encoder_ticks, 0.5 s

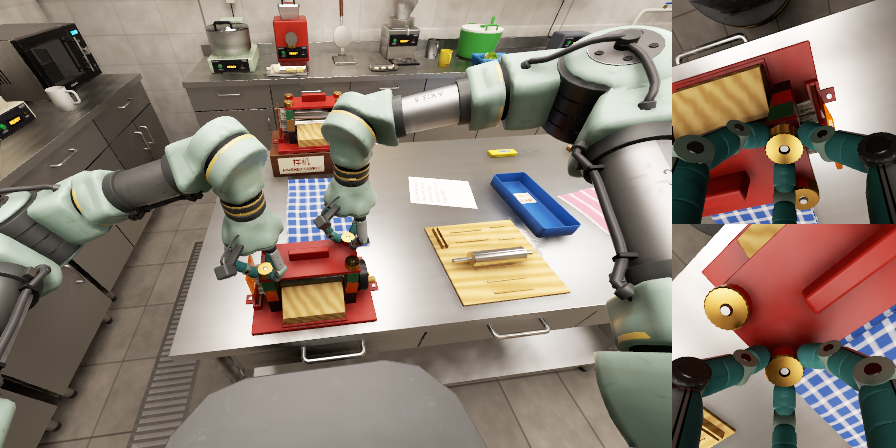R joints 111 22 -113 102 -98 86 -153, 480 -81 157, 0 0 -100, 93 36 0, 25, tips 0 -21 147, 19 9 146, -17 10 146. L joints 82 26 -73 116 -139 133 143, 419 86 156, 0 0 -100, -23 97 0, 25, tips 0 20 146, 16 -11 146, -19 -10 146. Torso joints 382. Base. Head -7 45. Camera 108 -9 570, 70 -9 -71, -12 -99 0
3314,2300,761,3210,931,3024,313,25,0,-21,147,19,9,146,-17,10,146,2986,2349,1221,3373,462,3564,3676,25,0,20,146,16,-11,146,-19,-10,146,382,0,0,2048,1969,2555

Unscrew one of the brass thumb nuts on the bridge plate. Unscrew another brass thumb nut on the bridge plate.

3299,2310,798,3205,905,3068,1052,31,0,-24,147,21,11,146,-20,11,146,3085,2364,1111,3367,612,3407,3011,31,0,23,146,19,-12,146,-21,-11,146,383,0,0,2048,1970,2556
